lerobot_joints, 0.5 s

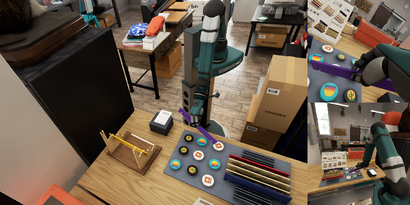R joints 58 32 135 -39 17, 345 -406 1032, 30 -14 -94, 30 -93 23, 2, tips 15 39 124, 24 56 125, 6 56 124. Torso joints 782. Base. Camera 831 -872 1845, -67 31 -68, 52 84 -13
{"j1.pos": 57.7, "j2.pos": 31.5, "j3.pos": 135.0, "j4.pos": -38.7, "j5.pos": 17.5, "grip.pos": 2, "thumb_x.pos": 15.1, "thumb_y.pos": 38.8, "thumb_z.pos": 123.8, "index_x.pos": 23.8, "index_y.pos": 56.1, "index_z.pos": 125.1, "middle_x.pos": 6.2, "middle_y.pos": 55.8, "middle_z.pos": 124.3, "t1.pos": 781.5, "forward.pos": 0.0, "left.pos": 0.0, "turn_left.pos": 0.0}

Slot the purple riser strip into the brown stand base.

{"j1.pos": 70.1, "j2.pos": 33.1, "j3.pos": 123.3, "j4.pos": -20.7, "j5.pos": 9.0, "grip.pos": 0, "thumb_x.pos": 15.8, "thumb_y.pos": 45.6, "thumb_z.pos": 121.6, "index_x.pos": 22.9, "index_y.pos": 53.1, "index_z.pos": 124.2, "middle_x.pos": 5.9, "middle_y.pos": 52.0, "middle_z.pos": 122.4, "t1.pos": 781.5, "forward.pos": 0.0, "left.pos": 0.0, "turn_left.pos": 0.0}
